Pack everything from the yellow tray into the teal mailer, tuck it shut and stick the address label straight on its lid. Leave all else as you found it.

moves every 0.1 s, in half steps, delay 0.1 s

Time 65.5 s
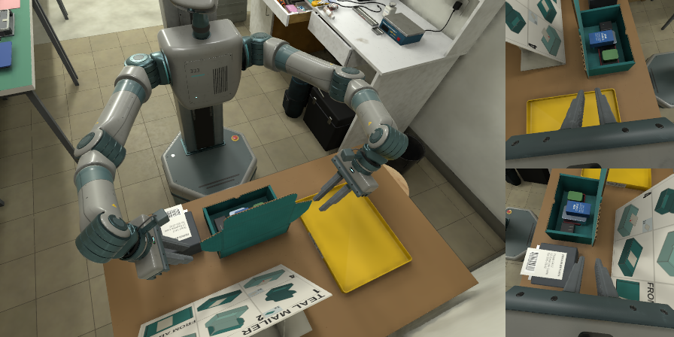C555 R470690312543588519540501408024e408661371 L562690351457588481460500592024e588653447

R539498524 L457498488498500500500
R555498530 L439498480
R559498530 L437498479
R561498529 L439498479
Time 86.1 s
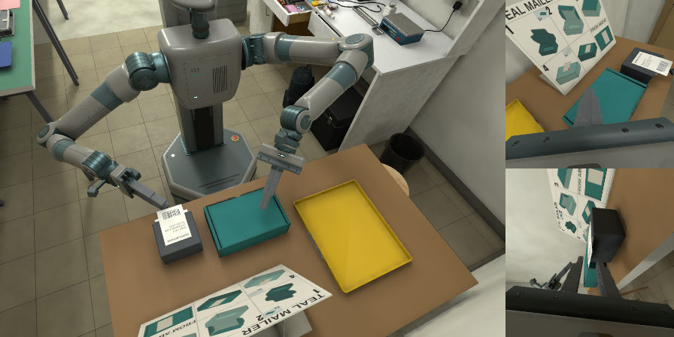C555 R448705353587508451496599510030e325727434 L520689346470564429408500539000e592633460

hold
R506498498
R502498500498500500470
hold
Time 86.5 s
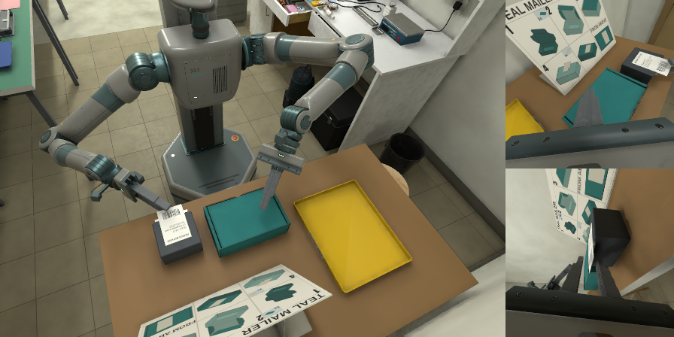C555 R451705350587509452495599510030e328728430 L520689346470564429408500539000e592633460

hold
hold
hold
hold
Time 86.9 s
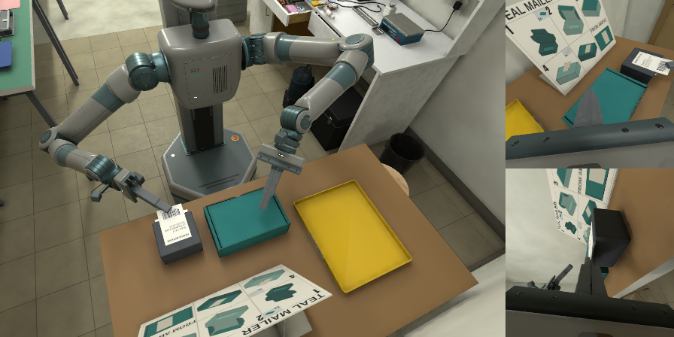C555 R451704349587508452496599509000e328728430 L520689346470564429408500539000e592633460

R500468508
R504440512502500500500
R531420517504500502500
R559420518510500504500
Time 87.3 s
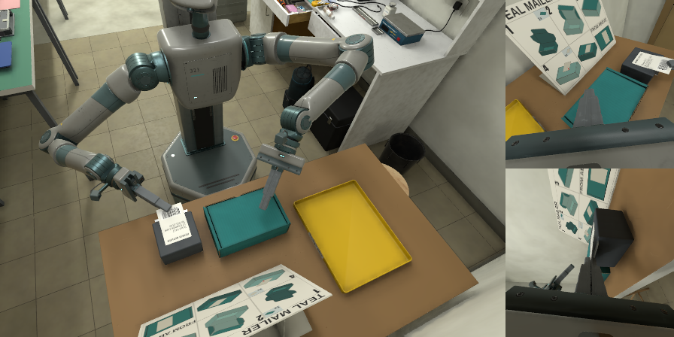C555 R451701350587508452496599510000e328727428 L520689346470564430408500539000e592633460

R593438514514500507500e603524388
R619456513518500507500e633530374
R635474512518500509500e657530371
R645482512520500509500e667518375
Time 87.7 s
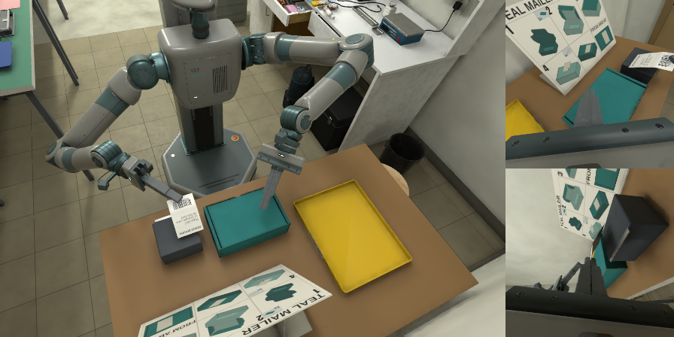C555 R463691352587514453493598516000e341730414 L520689346470564429408500539000e592633460

R647488512520502509500e671506387
R647492512520502509500e672498401
R633498513516502509500e655492422
R615502511514500507500
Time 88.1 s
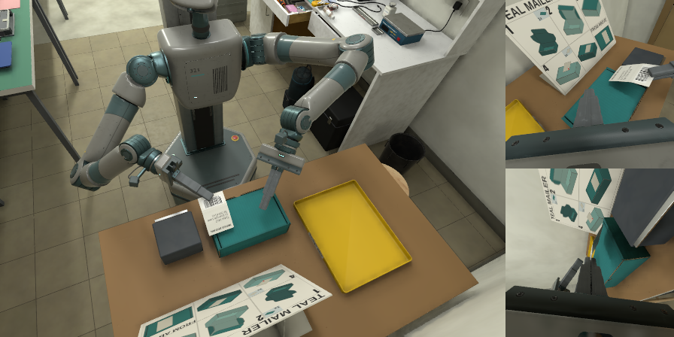C555 R486689353586524454488595527000e368732395 L520689346470564430408500539000e592633460

R579502511510500506500
R544500506
hold
hold
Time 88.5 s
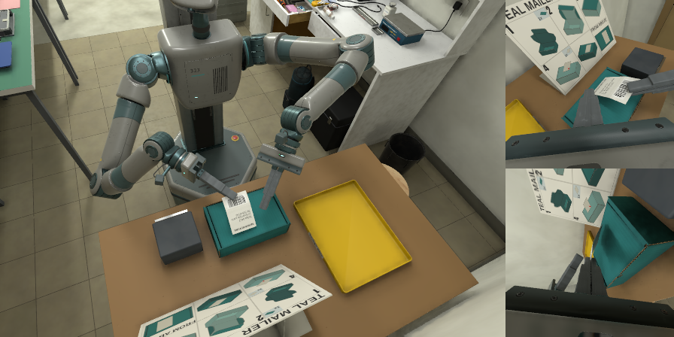C555 R501690355585530456485593534000e385731388 L520689346470564429408500539000e592633460

hold
R500516502
R500532504500498498500 L498500500
R498548506 L479514485
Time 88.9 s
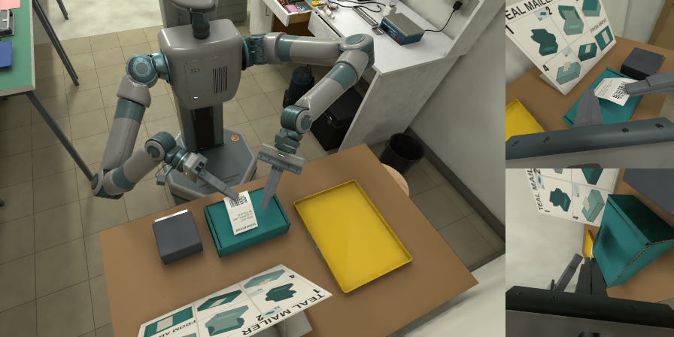C555 R501691355585530456485593534000e386731388 L520689346470564429408500539000e592633460

R496550510 L459528468
R495550512 L436546449
R496544512 L427556441
R496530508 L442558452e447534436
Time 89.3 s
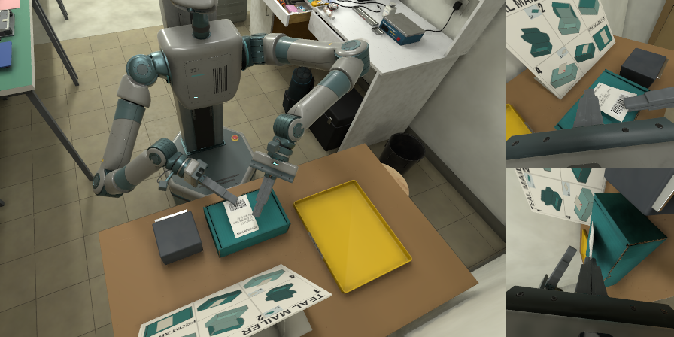C555 R501699356585529457485593534000e383737393 L514694340470564430408500539000e588635455

L465558471e466530457
R500504504 L486548491e485528475
L496538500e497526486
L498522502
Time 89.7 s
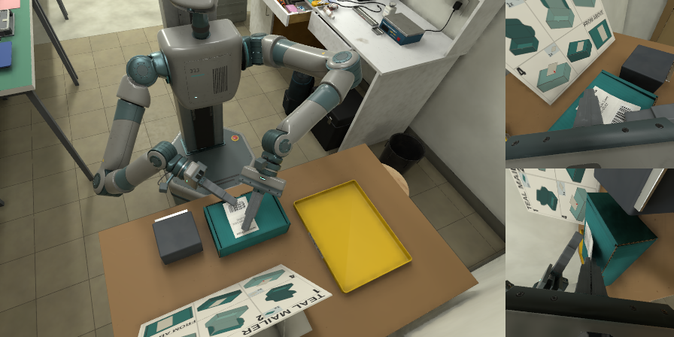C555 R500702356585529457485593534000e382740395 L508703335470564430408500539000e582640447

R500498504500500500514
R500498504500500500509
hold
hold
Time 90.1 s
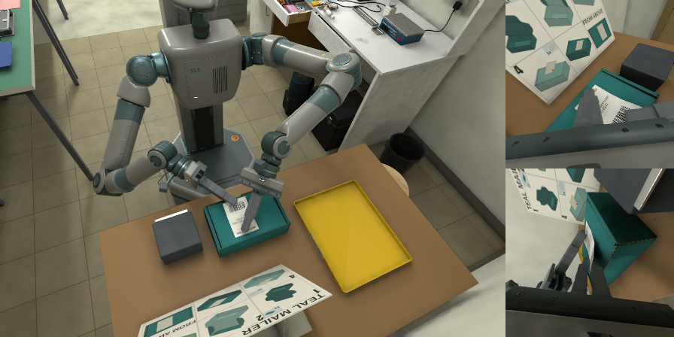C555 R500702357585529456485593534008e382740395 L508704335470564429408500539000e582642446

hold
hold
R495490516500500500506e494492496
R487484531500500500512 L502508502
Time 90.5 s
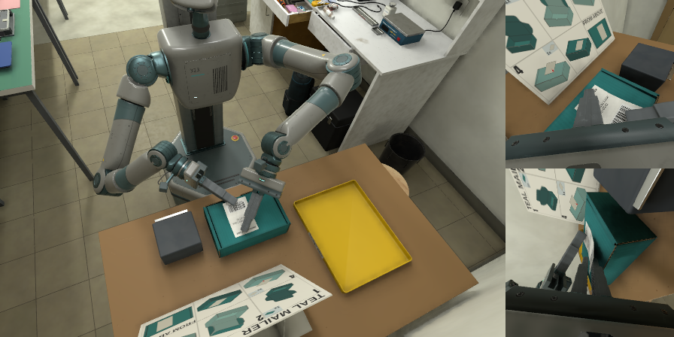C555 R500702357585529456485593534008e382740395 L508704335470564429408500539000e582642446

R476474541498498502500
R462468540494496504511 L500508504
R441456528488492510500 L500504506
R418446513481488517511 L496502512
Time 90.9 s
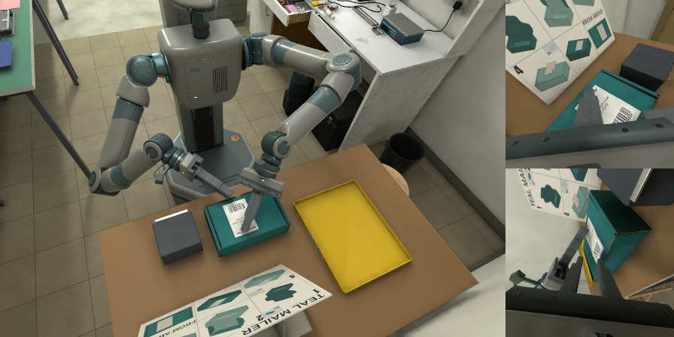C555 R496699362585530457484593532031e379738395 L508704335470563429408500539000e582642446

R402436496475484523500e388400491 L491502526
R395430480471480525511e380390499 L486502543
R397428466471480525500e388392507 L482504551
R402430456471480525507 L482506551
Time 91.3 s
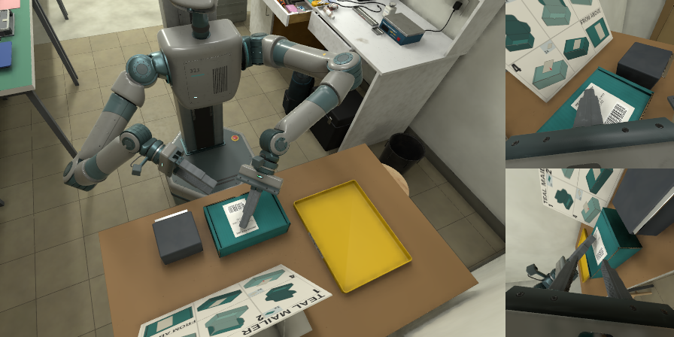C555 R481689361585534460471594518053e364725393 L506704339470564429408500539000e583641447

R414438458475484521500 L488508539
R430450463481486517500
R455466476486492511500 L497508514
hold
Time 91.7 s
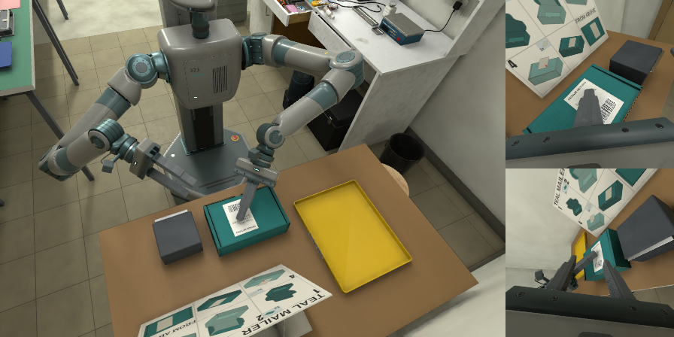C555 R468680354584538463459591502060e350711395 L504704344470563429408500539000e585641448

L498506508
L498502512
R502498502500500500500 L491502526
L486502543e502494506
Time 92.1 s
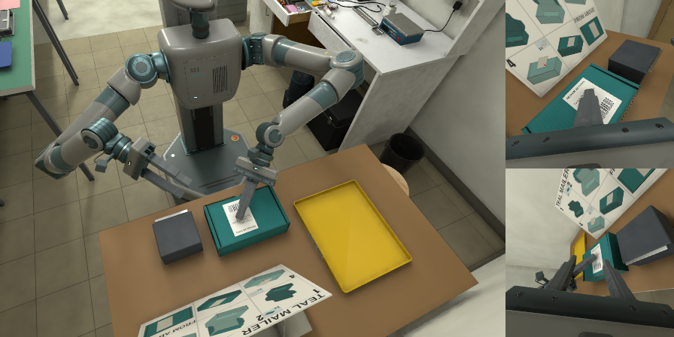C555 R466679353584539463458591500060e348709395 L503704345470564429408500539000e585641449

L482504551e506496508
L480506553e506500506
R500498502 L488508539e504504502
L493508522
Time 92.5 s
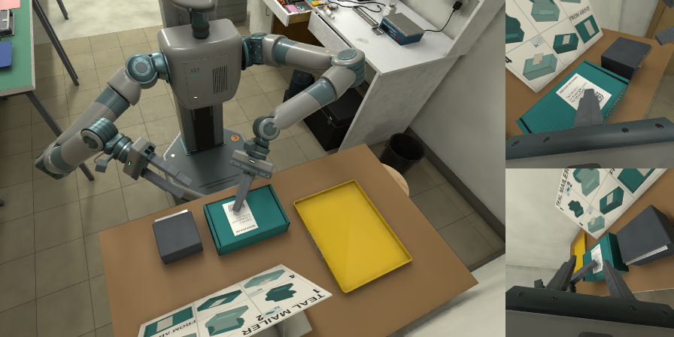C555 R466679353584539463458591500060e348709395 L500705352470564429408500539000e586640450

hold
L500504506
L502482506
L508458510502500500514
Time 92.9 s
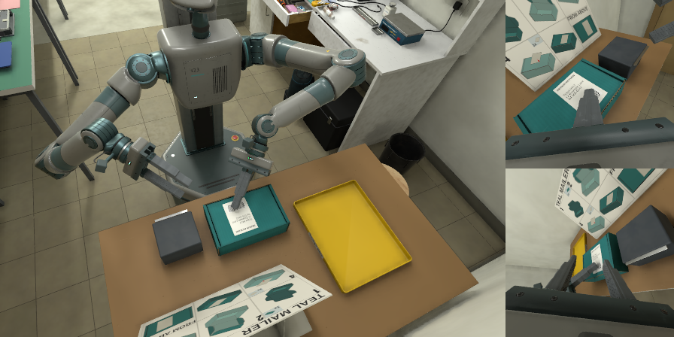C555 R466679353584539463458591500060e348709395 L500705354470564429408500539000e587641450

L525436525500498500500e514456537
L548428548498494500532e535452561
L573432573498492502500e556460584
L590440588498490502518e570470601
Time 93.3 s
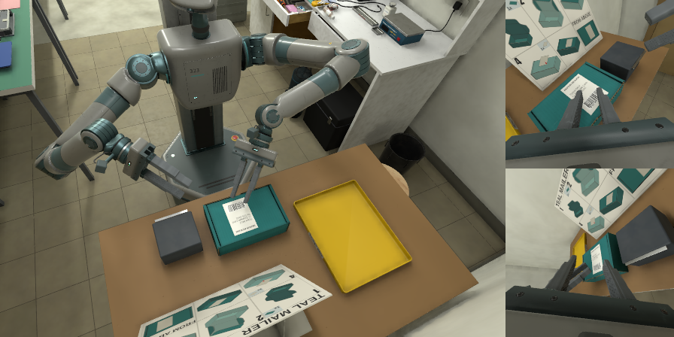C555 R466679353584539463458591500060e348709395 L504696358471564428407500538032e589635455

L598444596498490502500e577478613
L598446596498490500510e573484617
L588452586498490500500e563488610
L571462573498492500500e552494594
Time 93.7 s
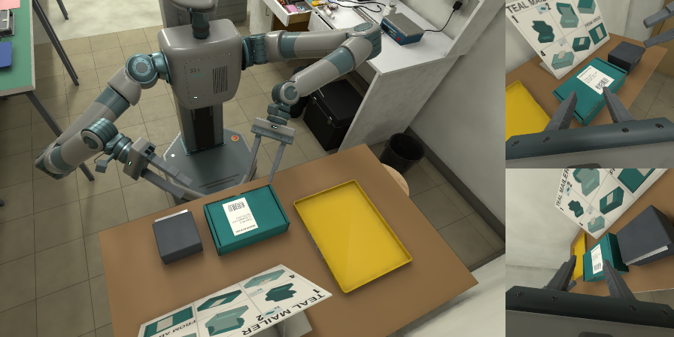C555 R466679353584539463458591500060e348709395 L519687373474562426405500532060e600631473

L546476548e531496561
L525488527
hold
L502498504
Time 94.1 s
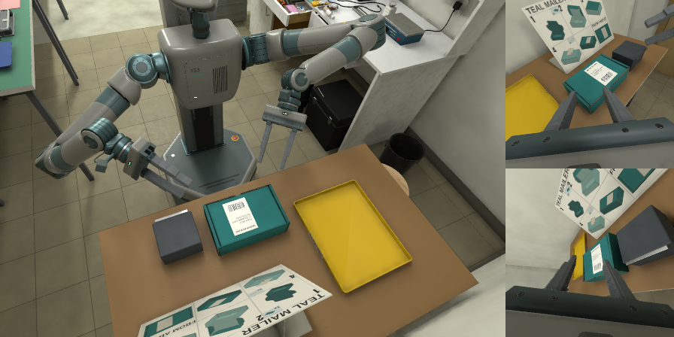C555 R466679353584539463458591500060e348709395 L526683380476561425405500530060e607630485

hold
hold
hold
hold
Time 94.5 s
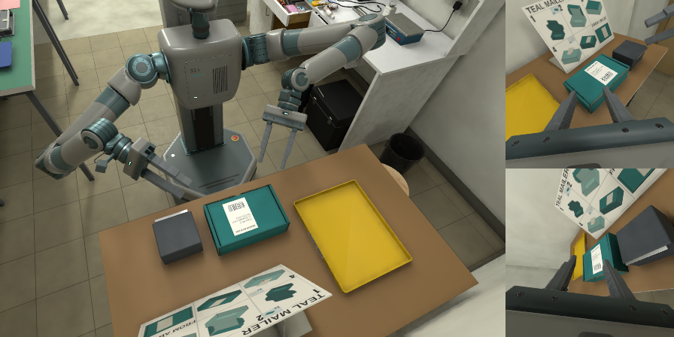C555 R466679353584539463458591500060e348709395 L526683380477562425405500530060e607630485

hold
hold
hold
hold
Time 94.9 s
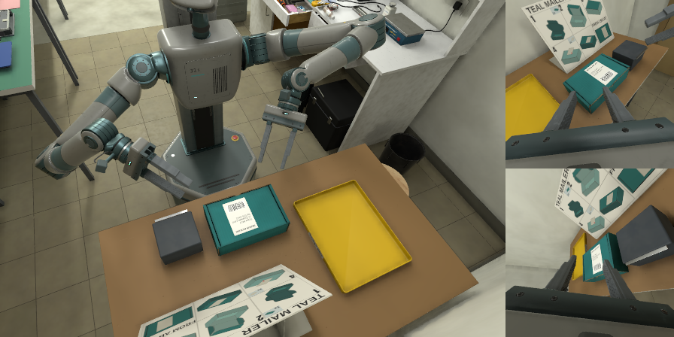C555 R466679353584539463458591500060e348709395 L526683380477562425405500530060e607629485

done
